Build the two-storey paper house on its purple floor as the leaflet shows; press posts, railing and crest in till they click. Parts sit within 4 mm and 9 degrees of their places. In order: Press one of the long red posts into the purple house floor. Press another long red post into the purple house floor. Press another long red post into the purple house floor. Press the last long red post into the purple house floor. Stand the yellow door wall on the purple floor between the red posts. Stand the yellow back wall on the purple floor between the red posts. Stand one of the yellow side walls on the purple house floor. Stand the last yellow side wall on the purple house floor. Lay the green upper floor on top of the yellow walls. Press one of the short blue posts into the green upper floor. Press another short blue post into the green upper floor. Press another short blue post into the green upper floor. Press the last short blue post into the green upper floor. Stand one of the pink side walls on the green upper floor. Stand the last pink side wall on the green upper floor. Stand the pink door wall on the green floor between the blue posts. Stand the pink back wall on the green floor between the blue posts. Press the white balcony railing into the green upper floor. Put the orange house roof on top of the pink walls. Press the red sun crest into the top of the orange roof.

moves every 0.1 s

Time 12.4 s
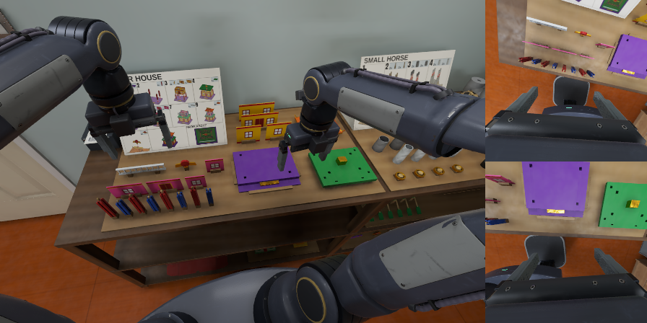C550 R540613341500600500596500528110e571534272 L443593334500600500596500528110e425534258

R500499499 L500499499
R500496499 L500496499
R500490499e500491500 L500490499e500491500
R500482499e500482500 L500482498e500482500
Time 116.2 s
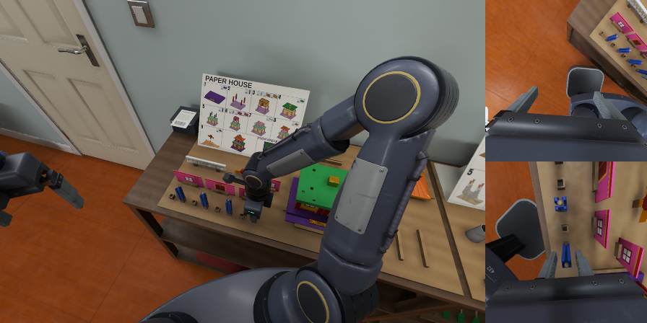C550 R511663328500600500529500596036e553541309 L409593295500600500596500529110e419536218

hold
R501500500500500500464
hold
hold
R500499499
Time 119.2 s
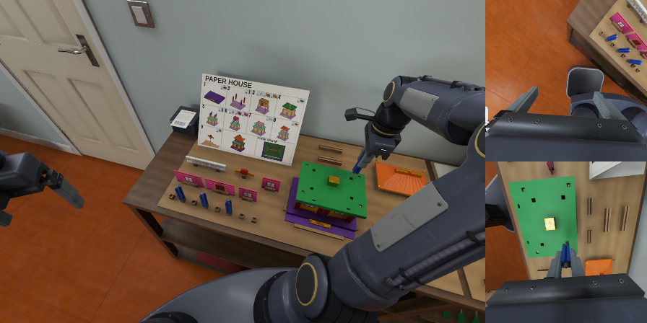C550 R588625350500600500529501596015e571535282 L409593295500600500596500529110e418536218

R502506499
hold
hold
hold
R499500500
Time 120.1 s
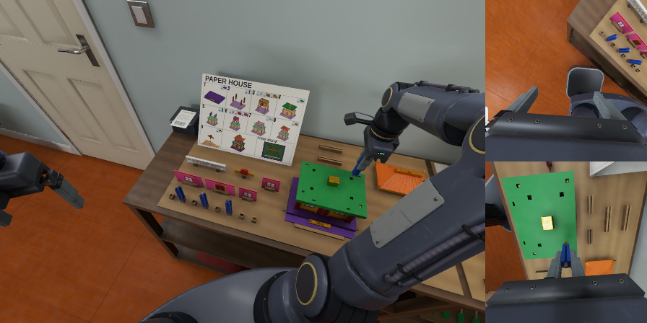C550 R589629351500600500529500596015e571535283 L409593295500600500596500529110e418536218

R500506499
R500506499
R500505499
R500505499
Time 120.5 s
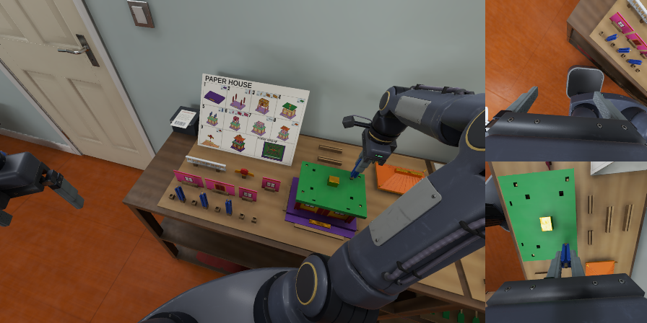C550 R589631351500600500529500596015e571536284 L409593295500600500596500529110e418536218

R500505499
R500505499
R500505499
R500505499
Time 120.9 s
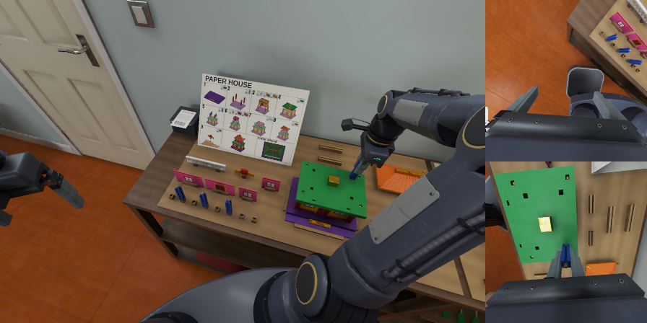C550 R589634351500600500529500596015e571536285 L409593295500600500596500529110e418536218

R500505499
R500505499
R500506499
R500509499
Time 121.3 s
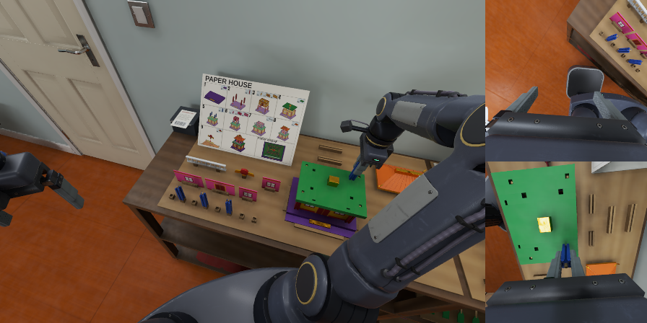C550 R589635351500600500529500596015e572536286 L409593295500600500596500529110e418536218

R500511499
R500499500
hold
hold
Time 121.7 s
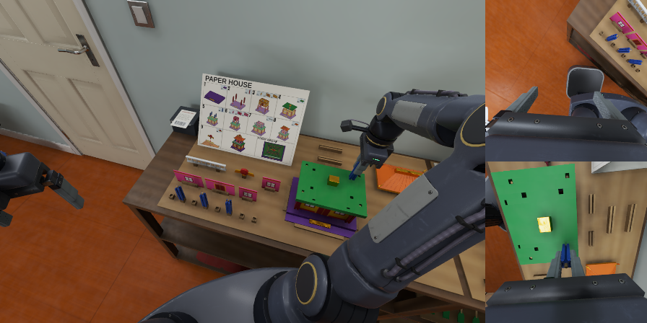C550 R589635351500600500529500596015e571536286 L409593295500600500596500529110e418536218

R500500498
hold
hold
R500500499500500500521
hold
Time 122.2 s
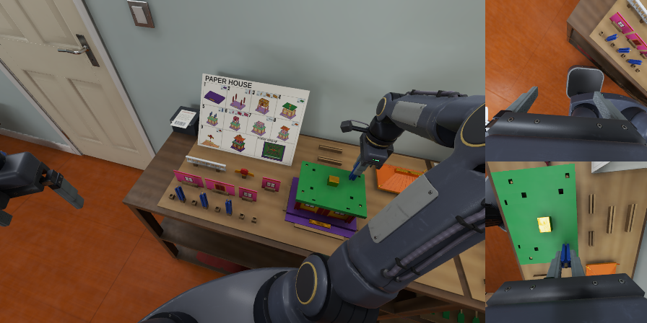C550 R589635351500600500529500596015e572536286 L409593295500600500596500529110e418536218

hold
hold
hold
R500499499
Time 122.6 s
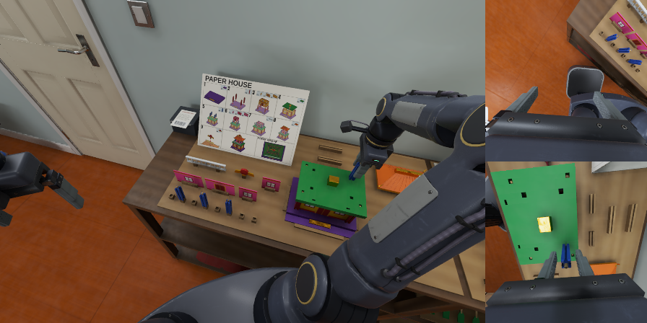C550 R589636351500600500529500596036e571536286 L409593295500600500596500529110e418536218

R500498499
R500491499
R500482499
R499469499
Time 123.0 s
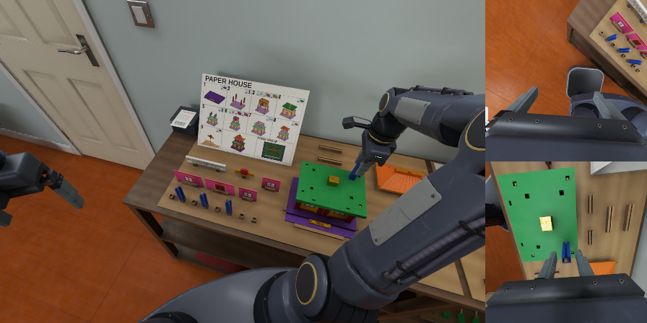C550 R589631351500600500529500596036e571536284 L409593295500600500596500529110e418536218

R498458499
R483463496
R463478493
R448492491
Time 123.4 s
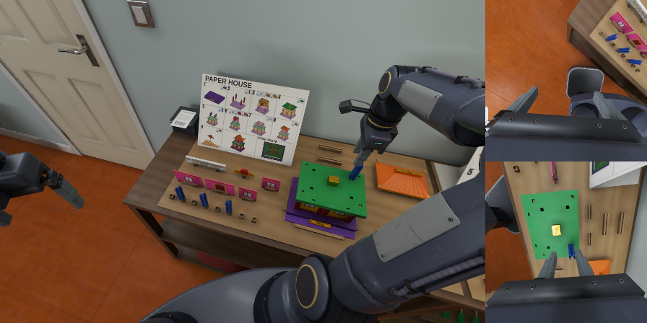C550 R582619350500600500529500596036e570534276 L409593295500600500596500529110e418536218

R444502491
R444509491
R444511490
R445513490
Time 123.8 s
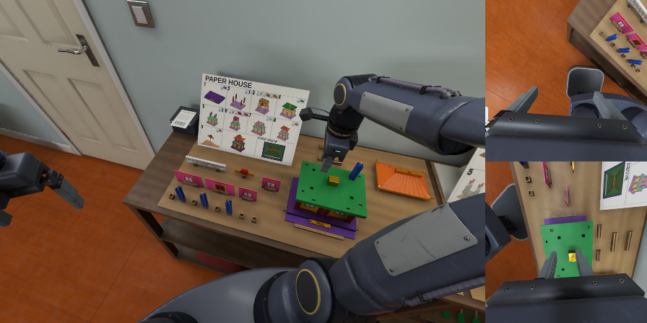C550 R559621346500600500529500596036e570534274 L409593295500600500596500529110e418536218

R445513491
R444515491
R446516491
R446517491
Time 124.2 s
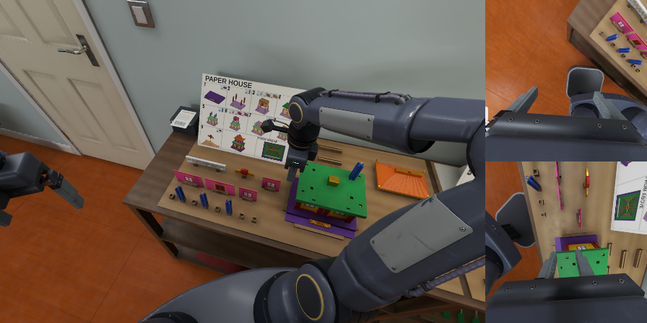C550 R533628342501600500529500596036e569534281 L409593295500600500596500529110e418536218

R446517490
R447518490
R447519491
R447521491
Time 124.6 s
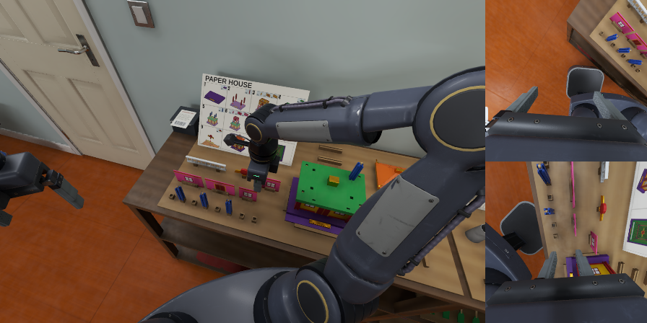C550 R510636338501600500529500596036e562536294 L409593295500600500596500529110e418536218

R449522492
R453522492
R461521493
R473519495
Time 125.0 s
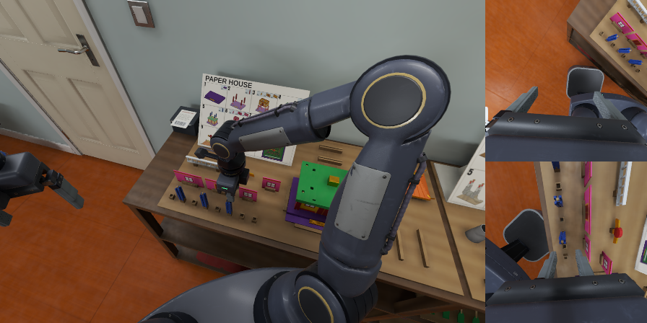C550 R492646336501600500529500596036e549539306 L409593295500600500596500529110e419536218

R484516496
R493509498
hold
hold
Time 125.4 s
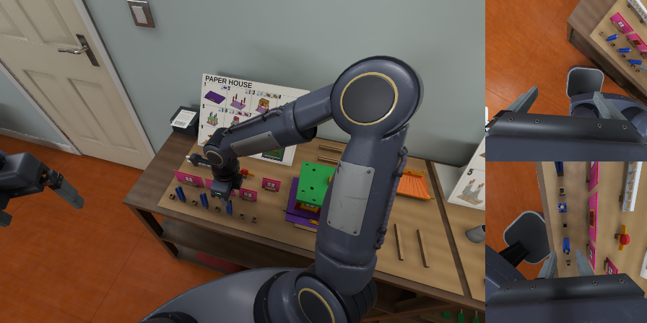C550 R489649335500600500529500596036e544541310 L409593295500600500596500529110e419536218

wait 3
R501500500
hold
hold
R501499499
hold
R501502499
R501510499
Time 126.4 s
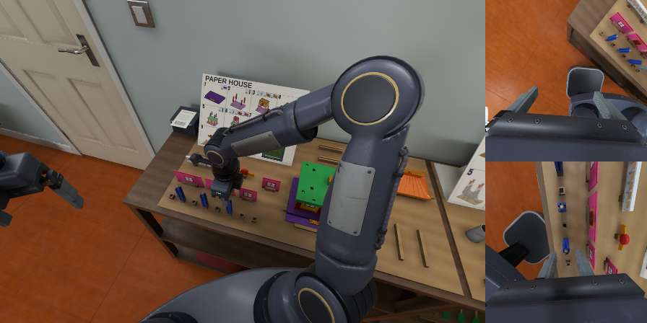C550 R489650335500600500529500596036e544541310 L409593295500600500596500529110e419536218

R501518499
R501525499
R501526499
R501522499
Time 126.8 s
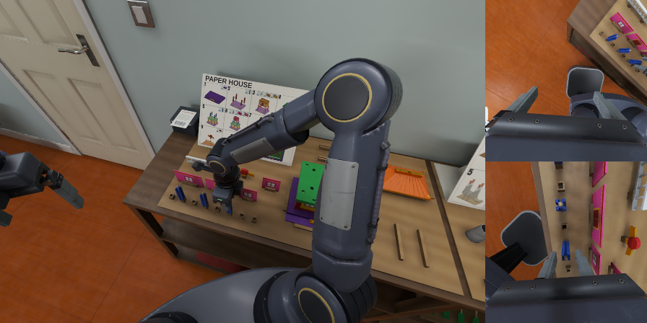C550 R489659335500600500529500596036e540544315 L409593295500600500596500529110e419536218

R501514499
R501506499
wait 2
R501499499500500500464
hold
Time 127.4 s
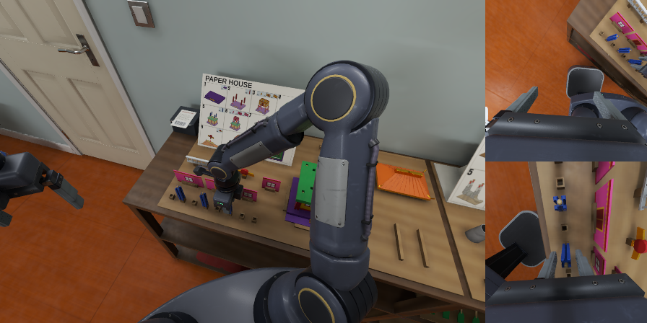C550 R490663335500600500529500596036e538546317 L409593295500600500596500529110e419536218

hold
hold
hold
hold
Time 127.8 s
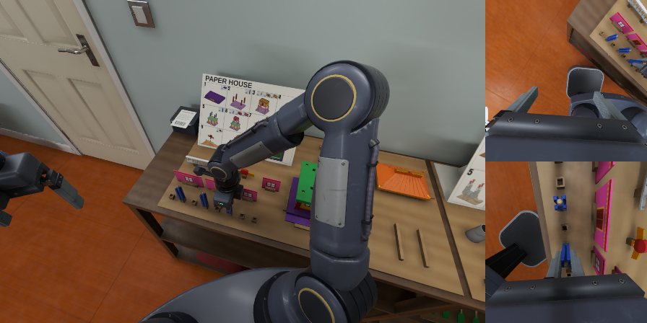C550 R490663335500600500529500596016e538546317 L409593295500600500596500529110e419536218

R500499500
R500492500
R500483499
R501471499
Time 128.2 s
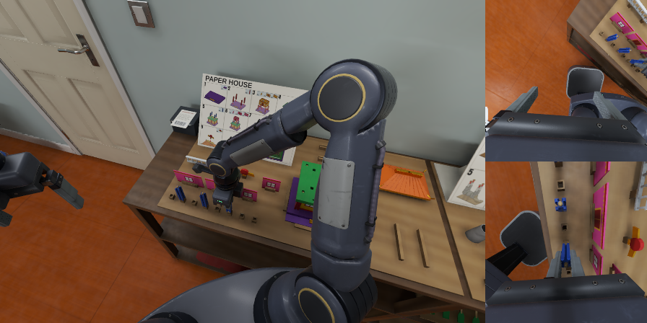C550 R490659335500600500529500596015e540544315 L409593295500600500596500529110e419536217

R503461499
R513457499
R527459499
R540465498
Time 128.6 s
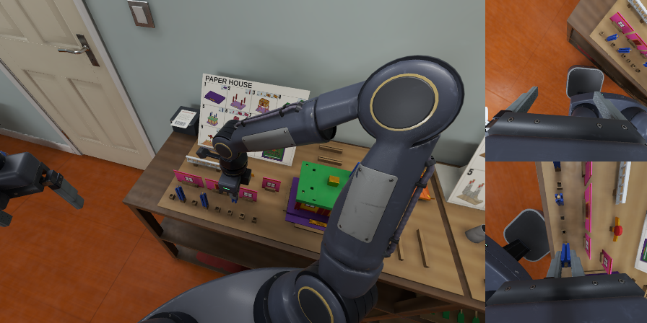C550 R495643335500600500529500596015e551538305 L409593295500600500596500529110e419536218

R546472498
R550478498
R551482499
R553484498
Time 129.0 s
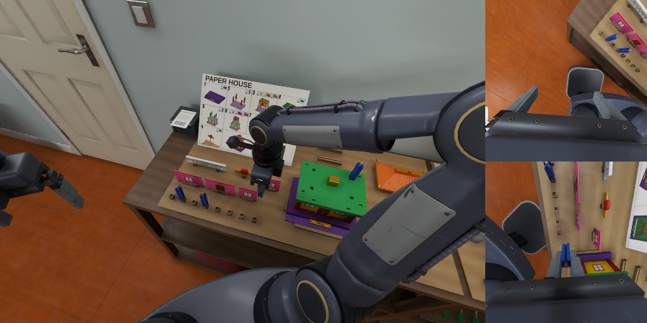C550 R515633335500600500529500596015e564535289 L409593295500600500596500529110e418536218

R552486498
R552488498
R554488498
R554490498
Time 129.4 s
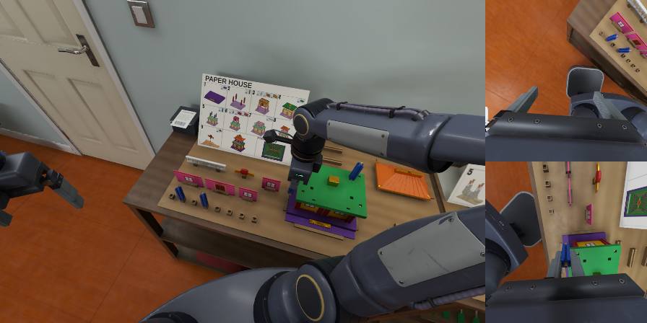C550 R536628334499600500529500596015e570534273 L409593295500600500596500529110e418536218

R553492498
R553493498
R554494498
R555495498
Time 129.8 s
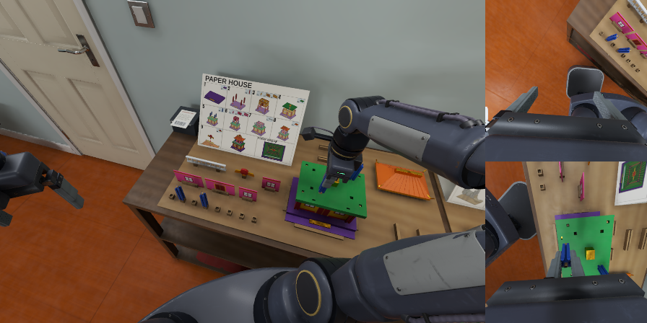C550 R562625333499600500529500596015e571534263 L409593295500600500596500529110e418536218

R555498499
R549501499
R543504499
R532507499
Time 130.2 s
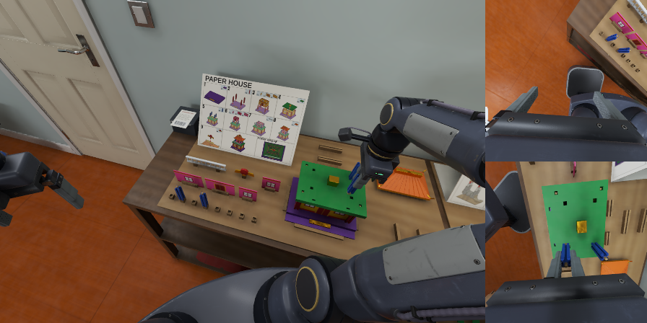C550 R581626333499600500529500596015e570533263 L409593295500600500596500529110e418536218

R518509499
R508506499
hold
hold
hold
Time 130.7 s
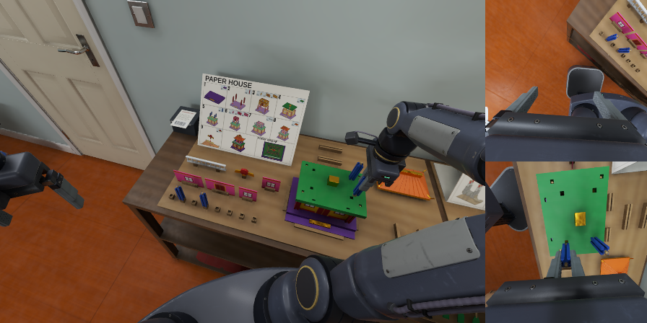C550 R584628333500600500529500596015e570533265 L409593295500600500596500529110e418536218

hold
hold
R499500500
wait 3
R500500499
R500501500
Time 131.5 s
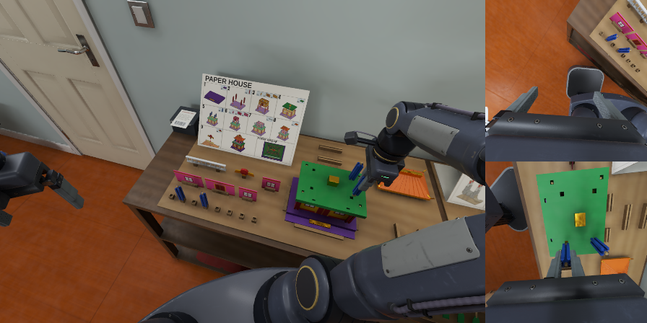C550 R584628333500600500529500596015e570533265 L409593295500600500596500529110e418536218

R500503500
R500504500
R500505499
R500505499
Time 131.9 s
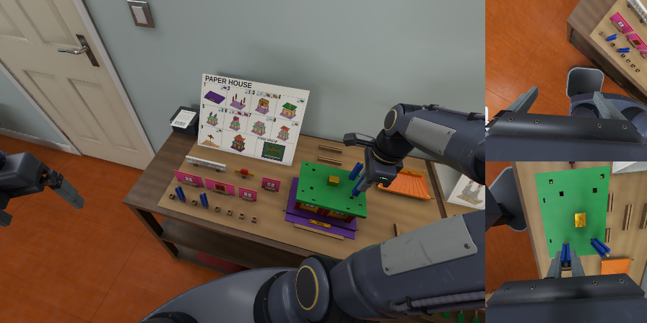C550 R584630333500600500529500596015e570533266 L409593295500600500596500529110e418536218

R500505499
R500505499
R500505499
R500506499
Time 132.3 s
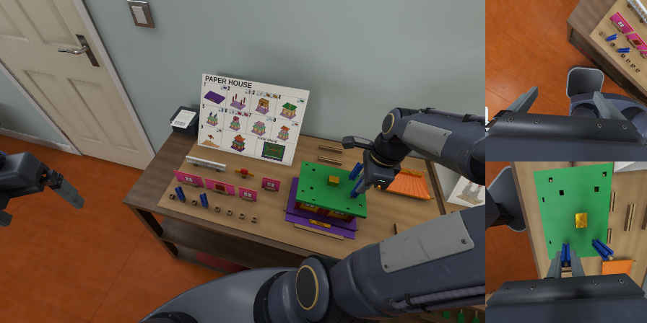C550 R584632333500600500529500596015e570533267 L409593295500600500596500529110e418536218

R500506500
R500505500
R500505499
R500505499
